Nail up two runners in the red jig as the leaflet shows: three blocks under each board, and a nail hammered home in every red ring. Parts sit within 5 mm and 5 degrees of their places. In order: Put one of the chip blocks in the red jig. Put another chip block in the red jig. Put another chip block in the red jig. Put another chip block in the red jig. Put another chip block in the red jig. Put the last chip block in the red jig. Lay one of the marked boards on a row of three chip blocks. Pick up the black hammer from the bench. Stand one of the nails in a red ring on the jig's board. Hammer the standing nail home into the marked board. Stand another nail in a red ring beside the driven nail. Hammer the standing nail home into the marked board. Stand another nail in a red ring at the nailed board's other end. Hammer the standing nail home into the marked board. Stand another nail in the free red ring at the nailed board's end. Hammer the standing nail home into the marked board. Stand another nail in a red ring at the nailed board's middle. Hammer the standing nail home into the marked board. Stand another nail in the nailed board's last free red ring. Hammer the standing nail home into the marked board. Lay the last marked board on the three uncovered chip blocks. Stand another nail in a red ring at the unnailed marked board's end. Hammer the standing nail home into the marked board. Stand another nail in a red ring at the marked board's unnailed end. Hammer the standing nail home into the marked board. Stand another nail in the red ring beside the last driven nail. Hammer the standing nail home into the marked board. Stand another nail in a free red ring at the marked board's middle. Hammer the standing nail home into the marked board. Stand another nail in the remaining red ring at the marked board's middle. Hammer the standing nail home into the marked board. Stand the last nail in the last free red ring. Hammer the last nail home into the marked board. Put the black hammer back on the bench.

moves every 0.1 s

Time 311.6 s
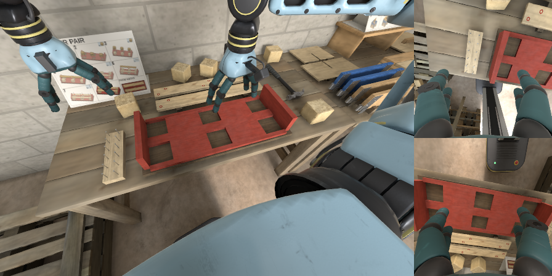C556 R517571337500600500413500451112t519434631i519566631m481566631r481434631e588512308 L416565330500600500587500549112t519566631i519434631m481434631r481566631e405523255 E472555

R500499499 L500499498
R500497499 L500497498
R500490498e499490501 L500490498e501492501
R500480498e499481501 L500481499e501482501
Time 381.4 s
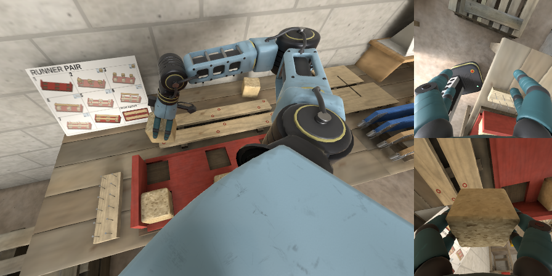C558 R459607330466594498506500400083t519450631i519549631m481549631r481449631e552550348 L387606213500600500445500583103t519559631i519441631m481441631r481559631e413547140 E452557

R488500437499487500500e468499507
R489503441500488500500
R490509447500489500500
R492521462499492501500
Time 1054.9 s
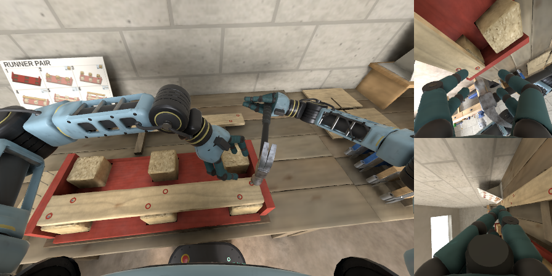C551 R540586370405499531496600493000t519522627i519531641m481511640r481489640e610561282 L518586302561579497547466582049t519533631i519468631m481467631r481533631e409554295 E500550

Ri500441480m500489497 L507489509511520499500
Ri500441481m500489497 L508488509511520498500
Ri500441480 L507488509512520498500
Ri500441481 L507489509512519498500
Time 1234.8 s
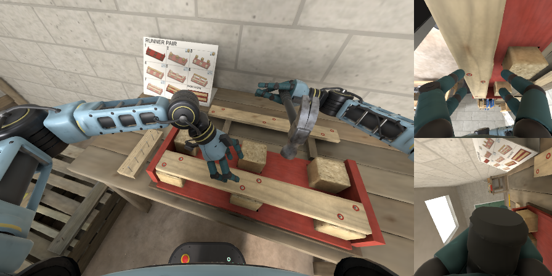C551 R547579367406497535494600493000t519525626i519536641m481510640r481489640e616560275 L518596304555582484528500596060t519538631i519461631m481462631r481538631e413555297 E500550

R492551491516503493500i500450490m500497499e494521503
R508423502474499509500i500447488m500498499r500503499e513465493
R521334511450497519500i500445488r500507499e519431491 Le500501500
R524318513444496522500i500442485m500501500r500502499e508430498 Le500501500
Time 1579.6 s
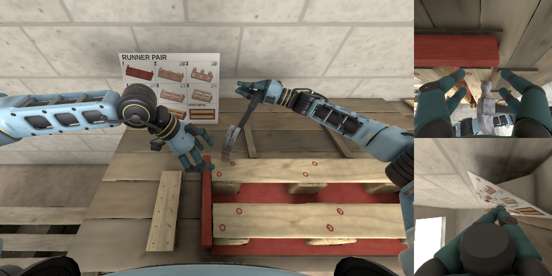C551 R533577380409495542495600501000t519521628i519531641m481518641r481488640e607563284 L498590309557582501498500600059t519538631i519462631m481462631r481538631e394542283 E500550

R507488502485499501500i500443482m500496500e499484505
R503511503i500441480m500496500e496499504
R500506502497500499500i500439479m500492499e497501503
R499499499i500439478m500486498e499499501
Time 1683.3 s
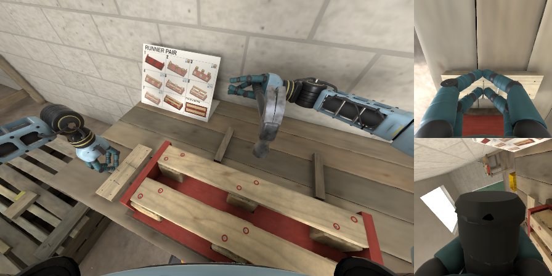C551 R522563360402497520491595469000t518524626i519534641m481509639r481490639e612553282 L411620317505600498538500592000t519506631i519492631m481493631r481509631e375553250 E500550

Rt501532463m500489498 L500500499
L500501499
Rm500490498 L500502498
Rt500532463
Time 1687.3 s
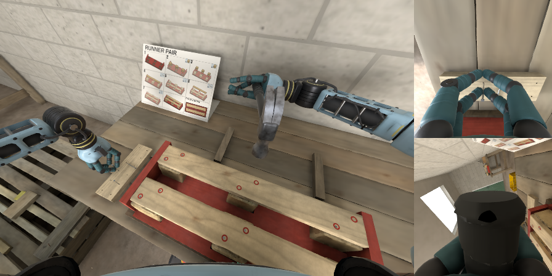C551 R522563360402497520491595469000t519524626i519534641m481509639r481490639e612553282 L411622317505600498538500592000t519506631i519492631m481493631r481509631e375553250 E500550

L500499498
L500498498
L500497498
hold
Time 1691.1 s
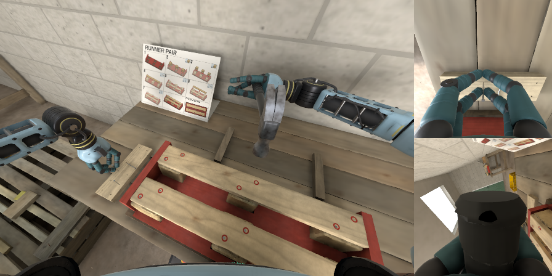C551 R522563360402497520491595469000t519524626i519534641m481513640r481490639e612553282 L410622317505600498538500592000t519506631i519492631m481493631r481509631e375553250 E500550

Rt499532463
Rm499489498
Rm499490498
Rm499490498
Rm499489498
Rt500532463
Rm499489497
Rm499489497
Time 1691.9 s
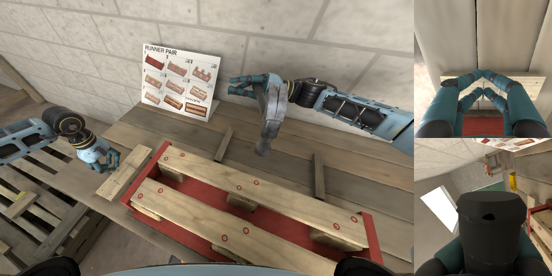C551 R522563360402497520491595469000t518524626i519534641m481512640r481490639e612553282 L410622317505600498538500592000t519506631i519492631m481493631r481509631e375553250 E500550

hold
Rm499489497
hold
L501500499
Rm499491498 L501501499
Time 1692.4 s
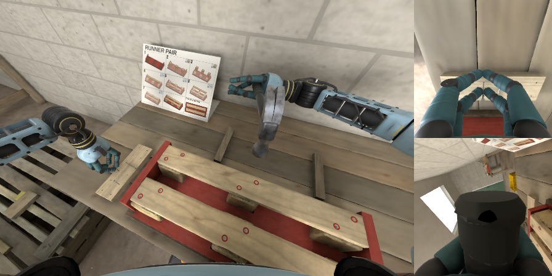C551 R522563360402497520491595469000t518524626i519534641m481508639r481490639e612553282 L411622317505600498538500592000t519506631i519492631m481493631r481509631e375553250 E500550

Rm499491498
Rm499491498
hold
Rm499491498
Rm499491498
Rm499491498
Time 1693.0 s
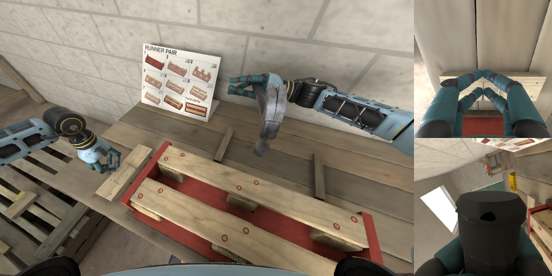C551 R522563360402497520491595469000t518524626i519534641m481511640r481490639e612553282 L411622317505600498538500592000t519506631i519492631m481493631r481509631e375553250 E500550

Rt501532463m499491498
Rm499491498
Rm499491498
Rt500532463m499489497
Rm499489497
L500501499
Rm499492498 L500503499
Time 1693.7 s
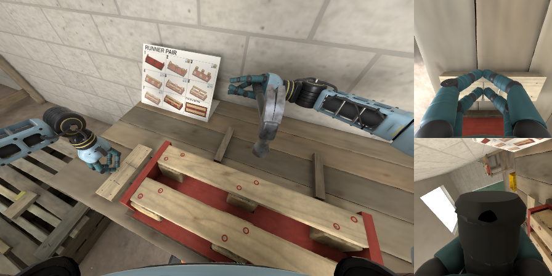C551 R522563360402497520491595469000t519524626i519534641m481508639r481490639e612553282 L411622317505600498538500592000t519506631i519492631m481493631r481509631e375553250 E500550

Rm499492498 L500506498
Rm499492498 L500508498
Rm499492498 L500507499t500501500i500500499m500500499r500500499
Rm499492498 L501504499t500505500i500496500m500496500r500503500
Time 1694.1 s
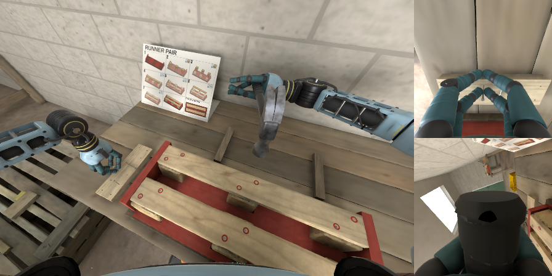C551 R522563360402497520491595469000t519524626i519534641m481508639r481490639e612553282 L411625317505600498538500592000t519507631i519492631m481492631r481509631e375554251 E500550

Rm499492498 Lt500508500i500494500m500494500r500505500
Rm499493498 Lm500494500
Rt499532463m499493498 Li500496500
Rm499493498 Lr500502500
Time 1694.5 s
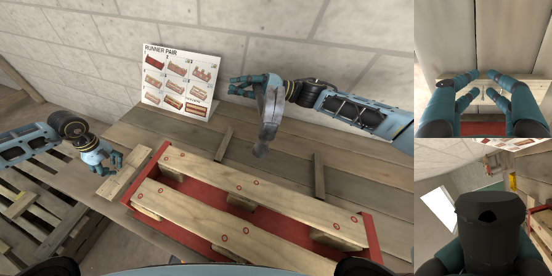C551 R522563360402497520491595469000t519524626i519534641m481508639r481490639e612553282 L411625317505600498538500592012t519514631i519486631m481486631r481514631e375554251 E500550

Rm499492498
Rm499492498
Rm499492498
Rt500532463m499492498 L500499499
Rm499492498
Rm499492498
Ri499440482m499492499
Rm499492499
Ri499440482m499494499
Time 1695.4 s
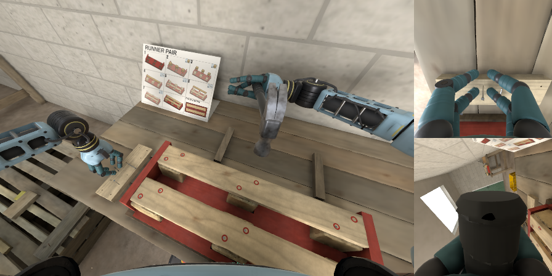C551 R522563360402497520491595469000t518524626i519534641m481511640r481490639e612553282 L411625317505600498538500592013t519514631i519486631m481486631r481515631e375554251 E500550

Rm499494499
Ri499440482m499491498
Rm499490498
Ri499440482m499490498
Rm499491498 L500500499499500497500
Ri499440482m499490498 L499500499498500494500
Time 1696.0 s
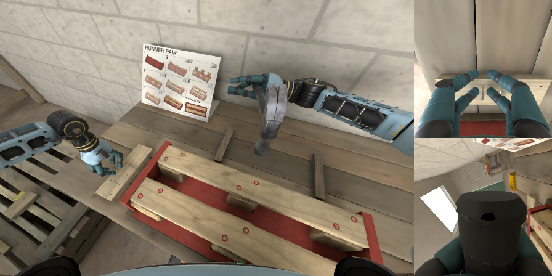C551 R522563360402497520491595469000t518524626i519534641m481514640r481490639e612553282 L411625317507600497538500592013t519514631i519485631m481486631r481515631e375554251 E500550

Rm499489498 L498501499496500489500
Ri499440482m499489498 L498502500493500484500
Rm499489497 L498503500492499480500
Rt501532463i499440482m499489497 L498504500491500478500
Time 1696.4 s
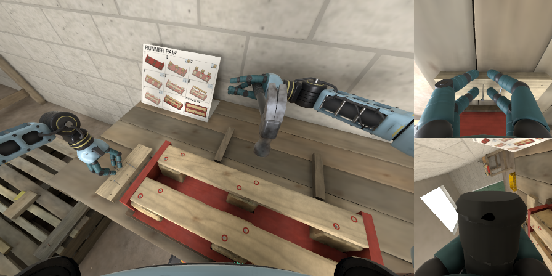C551 R522563360402497520491595469000t518524626i519534641m481512640r481490639e612553282 L411626317526596490538500593013t519514631i519485631m481486631r481515631e376554251 E500550

Rm499490497 L498505500492500480500
Ri499440482m499491498 L498506500493500482500
Rm499490498 L499505500495499488500
Rt500532463i499440482m499490498
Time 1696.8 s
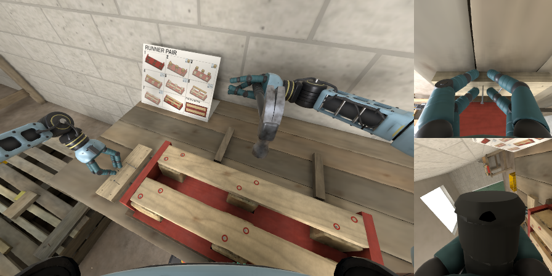C551 R522563360402497520491595469000t519524626i519534641m481510639r481490639e612553281 L410628318544588482537500593013t519514631i519485631m481486631r481515631e377556254 E500550

Rm499491498 L500500499500500498500
Ri499440482m499492498
Rm499492498
Ri499440482m499492498 L501500498500500500500
Rm499492498
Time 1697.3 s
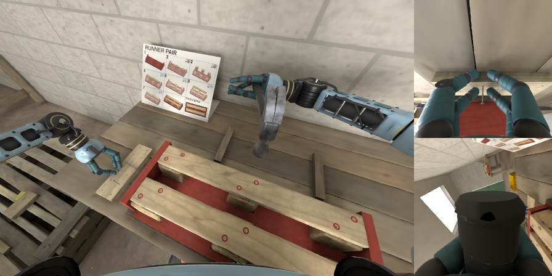C551 R522563360402497520491595469000t519524626i519534641m481509639r481490639e612553282 L410628318545587482538499593013t519514631i519485631m481486631r481515631e377556254 E500550

Ri499440482m499492498
Rt499532463m499492498 L500499499
Ri499440482m499492498
Rm499492498
Ri499440482m499492498
Rm499492498
Ri499440482m499492499
Rt500532463m499493499 Lt500498500i500502500m500502500r500498500
Ri499440482m499494499 Lt500495500i500504500m500505500r500495500
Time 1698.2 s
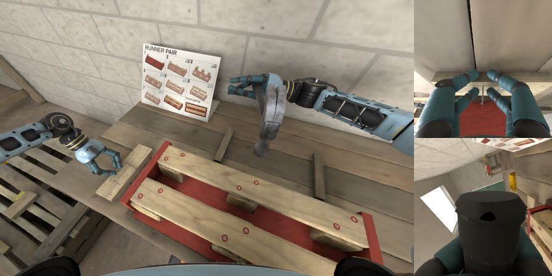C551 R522563360402497520491595469000t518524626i519534641m481511640r481490639e612553282 L410628318545587482538499593012t519514631i519486631m481486631r481514631e377556254 E500550

Rm499494499 Lm500505500
Ri499440482m499494499 Lt500495500i500504500m500505500r500495500
Ri499441482m499493499 Lt500495500i500504500m500505500r500495500
Ri499440482m499492498 Lt500495500i500504500m500505500r500495500
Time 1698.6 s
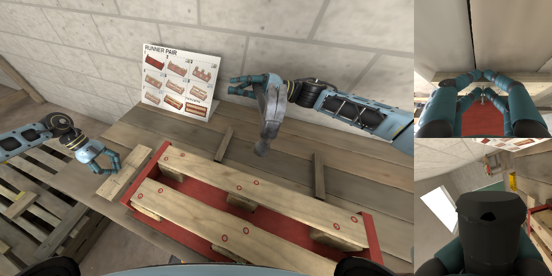C551 R522563360402497520491595469000t518524626i519534641m481515641r481490639e612553282 L410628318545587482538499593001t519508631i519490631m481492631r481509631e377556254 E500550

Rm499491498 Li500504500m500502500r500498500
Ri499440482m499490498 Li500504501m500500499r500501500
Ri499441482m499488497 Lt500498499i500502499m500504498r500496498
Ri499440482m499488497
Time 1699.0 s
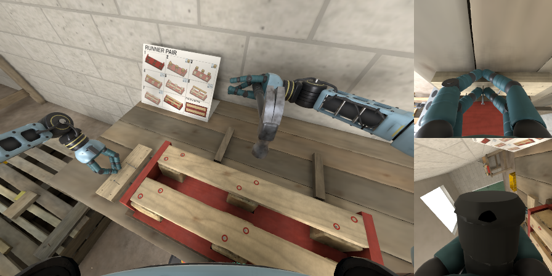C551 R522563360402497520491595469000t518524626i519534641m481513640r481490639e612553282 L410628318545587482538499593000t519506632i519492632m481492631r481509632e377556254 E500550

Ri499441482m499488497
Ri499440482m499488497
Ri499441482m499488497 Lr500497499
Ri499440482m499489497
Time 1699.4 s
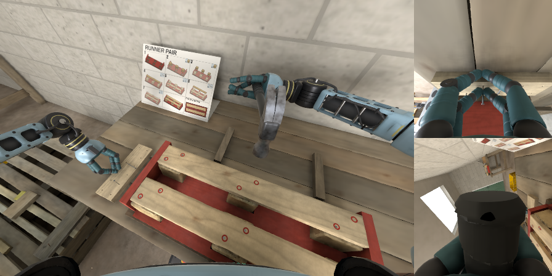C551 R522563360402497520491595469000t518524626i519534641m481508639r481490639e612553282 L410628318545587482538499593000t519505631i519492631m481493631r481508631e377556254 E500550

Ri499441482m499490498 L501497498
Ri499440482m499491498 L501494498
Rt501532463i499441482m499493499 L500489499
Ri499440482m499493498 L500484499
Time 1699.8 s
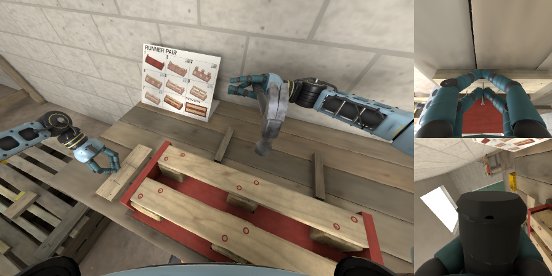C551 R522563360402497520491595469000t519524626i519534641m481510640r481490639e612553281 L411627317545587482538499593000t519505631i519492631m481493631r481508631e376556254 E500550

Ri499441482m499489497 L501475499
Rt500532463i499440482m499488497 L502467498
Ri499441482m499489497 L503455497
Ri499440482m499492498 L505445497
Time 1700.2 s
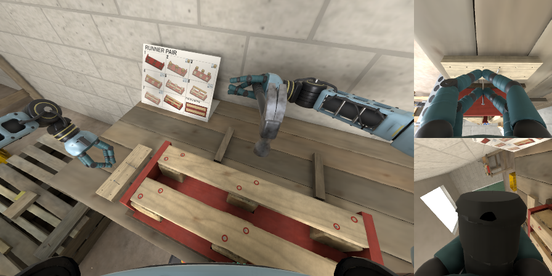C551 R522563360402497520491595469000t519524626i519534641m481508639r481490639e612553281 L411614317545588483537499593000t519505631i519492631m481493631r481508631e376554252 E500550

Ri499441482m499493498 L509442496
Ri499440482m499494499 L516445495499500500500
Ri499441482m499493499 L528458492499499500500
Ri499440482m499493498 L541473489
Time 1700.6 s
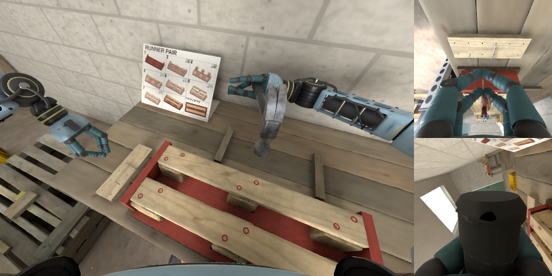C551 R522563360402497520491595469000t519524626i519534641m481512640r481490639e612553282 L418596316545588483537499593000t519505631i519492631m481493631r481508631e375551250 E500550

Ri499441482m499491498 L553486487499498499500
Ri499440482m499490498 L560494485499497499500
Ri499441482m499489497 L563497484499497499500
Rt499532463i499440482m499489497 L565499484500497499500e504499518
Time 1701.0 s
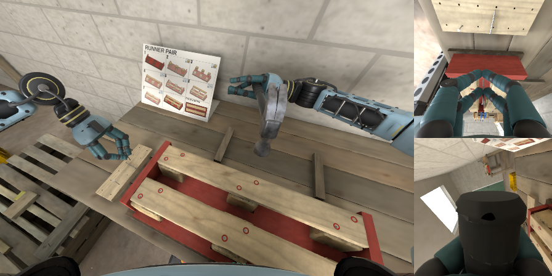C551 R522563360402497520491595469000t519524626i519534641m481511640r481490639e612553282 L438594311545588484534500594000t519505631i519492631m481493631r481508631e376551253 E500550

Ri499441482m499490497 L565499484500497499500e507499522
Ri499440482m499491498 L565500484500497499500e509499527
Ri499441482m499492498 L565500484499497499500e513500532
Ri499440482m499493499 L565500484500497498500e517500535
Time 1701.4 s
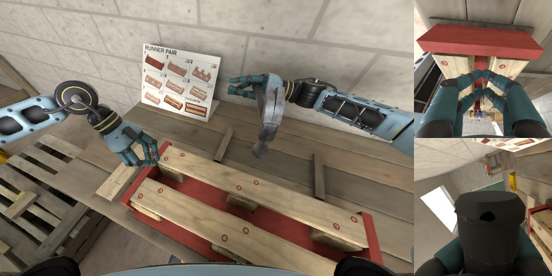C551 R522563360402497520491595469000t518524626i519534641m481510639r481490639e612553282 L461594307545588485530501595000t519505631i519492631m481493631r481508631e379551261 E500550

Rt500532463i499441482m499492498 L565499484500496498500e522499538
Ri499440482m499490498 L565499483500496498500e525499540
Ri499441482m499490498 L565499483500496499500e531498543
Ri499440482m499491498 L565499484500497499500e536497544
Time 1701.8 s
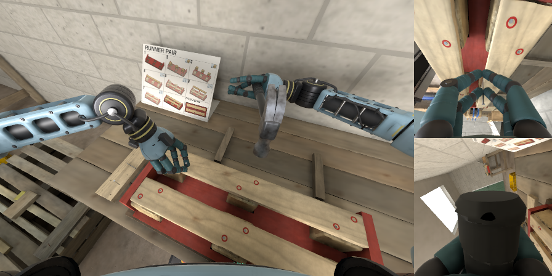C551 R522563360402497520491595469000t518524626i519534641m481511640r481490639e612553282 L483594302546588487526501597000t519505631i519492631m481493631r481508631e387550275 E500550

Ri499441482m499490498 L565500484500497499500e540497543
Ri499440482m499491498 L565500484500497498500e547496541
Ri499441482m499491498 L563501484500497498500e550494537
Ri499440482m499492498 L559502484500497499500e549495532
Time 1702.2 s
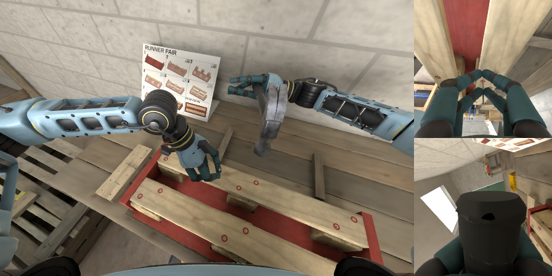C551 R522563360402497520491595469000t518524626i519534641m481512640r481490639e612553281 L506594297547587488523501597000t519505631i519492631m481493631r481508631e402548290 E500550

Ri499441482m499492498 L549508485
Ri499440482m499490498 L536514487
Ri499441482m499489497 L522513490
Ri499440482m499489497 L509508494
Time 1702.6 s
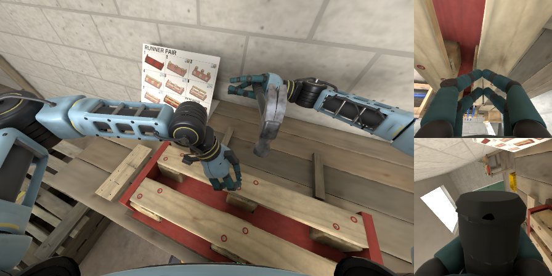C551 R522563360402497520491595469000t518524626i519534641m481510640r481490639e611553281 L518598294547588488522501598000t519505631i519492631m481493631r481508631e415548298 E500550

Ri499441482m499489497
Ri499440482m499491498
Ri499441482m499492498 L499500499500499499500
Rt501532463i499440482m499492498 L500500499
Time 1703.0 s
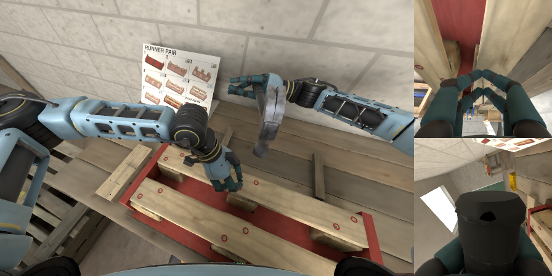C551 R522563360402497520491595469000t518524626i519534641m481509639r481490639e611553281 L518599294548587489521501598000t519505631i519492631m481493631r481508631e415548298 E500550

Ri499441482m499491498
Ri499440482m499491498
Rt500532463i499441482m499491498
Ri499440482m499492498
Ri499441482m499492498
Ri499440482m499492498
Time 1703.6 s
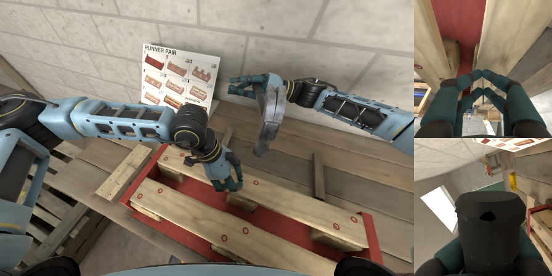C551 R522563360402497520491595469000t519524626i519534641m481509639r481490639e611553281 L518599294548587489521501598000t519505631i519492631m481493631r481508631e415549298 E500550

Ri499441482m499492498
Ri499440482m499493498
Ri499441482m499493498 L499501499501500500500
Ri499440482m499492498 L500503499502500499500
Ri499441482m499491498 L500505498503500499500
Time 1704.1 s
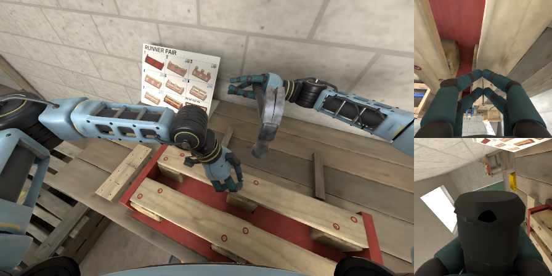C551 R522563360402497520491595469000t519524626i519534641m481509639r481490639e611553281 L518599294548587490521500598000t519505631i519492631m481493631r481508631e415549298 E500550

Ri499440482m499491498 L501506498503500499500
Rt499532463i499441482m499491498 L500506499
Ri499440482m499492498 L500506499502500500500
Ri499441482m499492499 L499505499
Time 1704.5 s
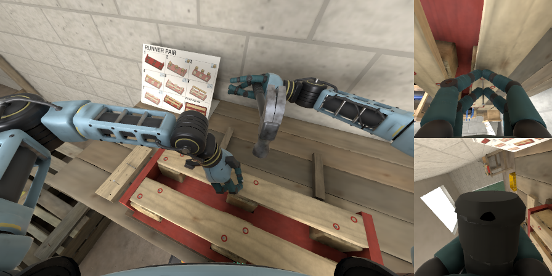C551 R522563360402497520491595469000t518524626i519534641m481509639r481490639e611553281 L519602294549587492521497598000t519505631i519492631m481493631r481508631e416549298 E500550

Ri499440482m499493499
Ri499441482m499493499
Rt500532463i499440482m499491498
Ri499441482m499489498 L499500499
Ri499440482m499489498 Lr500497499
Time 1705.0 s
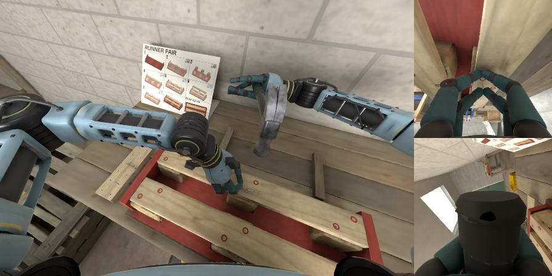C551 R522563360402497520491595469000t518524626i519534641m481513640r481490639e611553281 L519602294549587492521497598000t519505631i519492631m481494631r481507631e416550298 E500550

Ri499441482m499490498
Ri499440482m499489497
Ri499441482m499488497
Ri499440482m499489497
Ri499441482m499491498
R502498498i499440482m499492498 L499497499
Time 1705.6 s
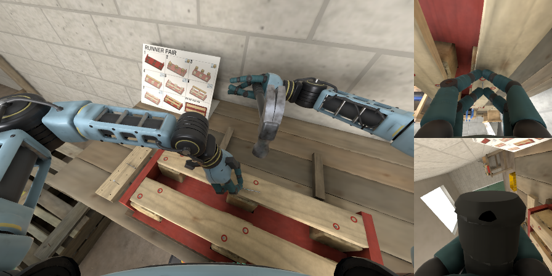C551 R522563360402497520491595469000t518524626i519534641m481509639r481490639e611553281 L519602294548587492521497598000t519505631i519492631m481494631r481507631e416550298 E500550

R508498497i499441482m499492498 L499492499
R519498496i499440482m499492498 L501486498500501501500
R531498494i499441482m499492498 L503482497501503503500
R541498492i499440482m499492498 L508484496503506507500
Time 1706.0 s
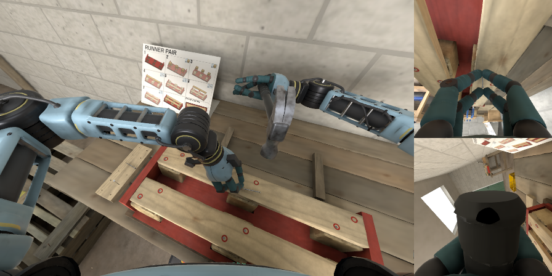C551 R528563359402497521491595469000t518524626i519534641m481509639r481490639e614553279 L519598294547588492522497597000t519505631i519492631m481494631r481507631e417548298 E500550

R547499492i499441482m499493499 L512491496505509512500
R549499492t501532463i499440482m499493499 L516497495506511516500
R549499492i499441482m499492498 L517500495507512518500
R548498492i499440482m499492498 L517501495507512518500
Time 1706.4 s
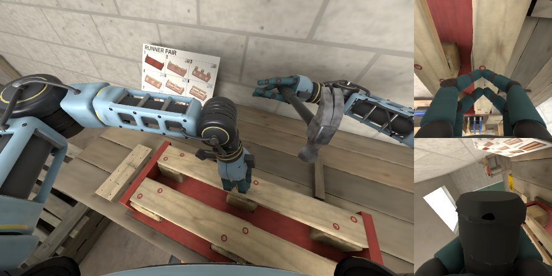C551 R543563357402497521491595469000t519524626i519534641m481512640r481490639e618553272 L523597293533594492533496594000t519505631i519492631m481494631r481507631e431542302 E500550

R548497492t500532463i499441482m499492498 L516501494507512518500
R547497492i499440482m499491498e505497492 L516501494507512518500
R548498492i499441482m499491498e504496494 L517501494507512518500
R539498493i499440482m499491498 L514501495506510514500
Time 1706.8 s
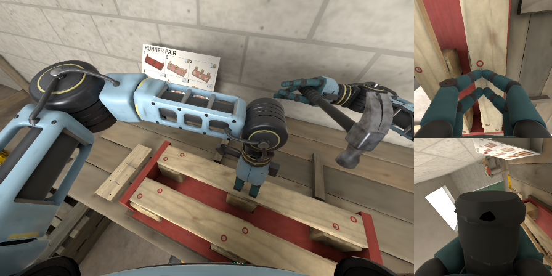C551 R562563355402497521491595469000t519524626i519534641m481511640r481490639e621552268 L529598291507600497549499587000t519505631i519492631m481494631r481507631e449537301 E500550

R523498495i499441482m499490498 L508501496504506508500
Ri499440482m499490498
R498498499i499441482m499490498
Ri499440482m499492498 L497499499
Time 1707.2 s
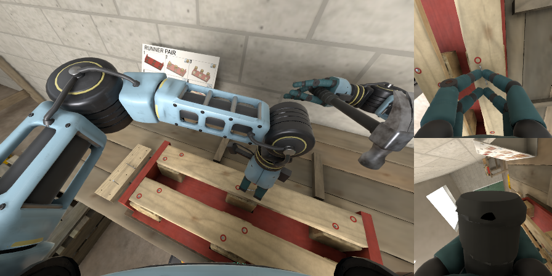C551 R568563354402497520491595469000t519524626i519534641m481512640r481490639e621552267 L531598291500600500553500585000t519505631i519492631m481494631r481507631e455535300 E500550

Ri499441482m499492498
Ri499440482m499491498
Rt499532463i499441482m499491498 Lr500498499
Ri499440482m499489497 Lt500508502i500494502m500494502r500506502
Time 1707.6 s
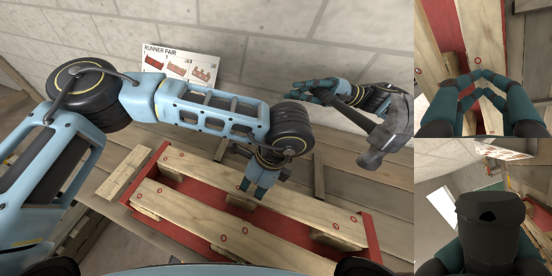C551 R568563354402497520491595469000t519524626i519534641m481512640r481490639e621552267 L531598291500600500553500585000t519505631i519492631m481494631r481507631e455535300 E500550

Ri499441482m499489497 Lt500525506i500477505m500477505r500523505
Ri499440482m499489497 Lt500542504i500461504m500457504r500546503
Ri499441482m499490497 Lt500544500i500452499m500455501r500544500
Rt500532463i499440482m499490497 Lm500465497r500537496
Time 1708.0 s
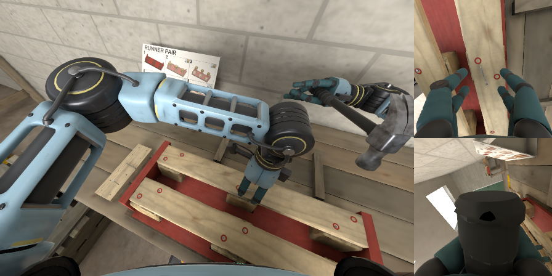C551 R568563354402497520491595469000t518524626i519534641m481508639r481490639e621552267 L531598291500600500553500585056t519537637i519465636m481466636r481536636e455535300 E500550

Ri500441481 Lt500521495i500476495m500475495r500522495
Rt500531464
Ri500442480
Rm500493499 L499499499500503500500t500497499i500504499m500503499r500496499
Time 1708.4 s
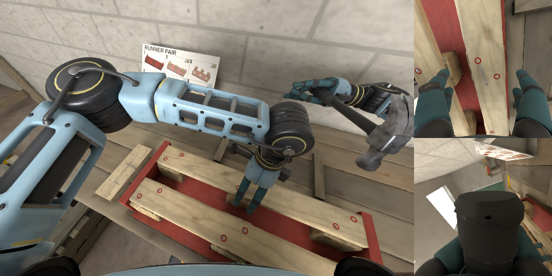C551 R568563354402497520491595469000t518524626i519533641m481506638r481490639e621552267 L531598291500600500553500585112t519565632i519435631m481435632r481565631e455535300 E500550

Ri500442480 L499499499500520500500t500489499i500511499m500511499r500489499
Rm500493499 L499500499500538500500i500511500r500489500
Rt500531464i500441480m500495499 L499500499500552500500t500489500i500511500m500510500r500489500
Rt500531463i500457491m500495499 L499500499500557500500t500488499i500512500m500511500r500488500
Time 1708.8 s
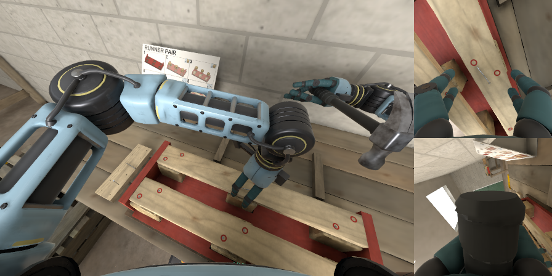C551 R568563354402497520491595469000t518524626i519533641m481511640r481490639e621552267 L531598291500600500580500560091t519553631i519446631m481446631r481553631e455537300 E500550

Rt500532463i500475498m499494499 L498499498500558500500t500488495i500512497m500511498r500489496
Ri500481499m499493499 L498499498500558500500t500488488i500511491m500511493r500489490
Rm499493499 L498499498501558500500t500484483i500515484m500513486r500483483
Ri500472499m499492498 L499499499501558499500t500487486i500515484m500515483r500485484
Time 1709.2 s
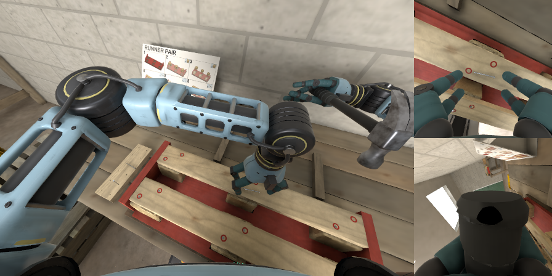C551 R568563354402497520491595469000t518529623i519541640m481515641r481490639e621552267 L531598291499600500600500493057t518535620i519462624m481460625r481538623e455539301 E500550

Ri500467499m499491498 L499500499500557499500t500490490i500512487m500513486r500489488
Ri500463498m499490498 L499500499500557500500t500492495i500508491m500509490r500492492
Rt501527467i500460497m499488497 L499500499500557500500t500491497i500508495m500508494r500492495
Ri500457497m499488497 L499499499500558500500t500491498i500509497m500508496r500491497
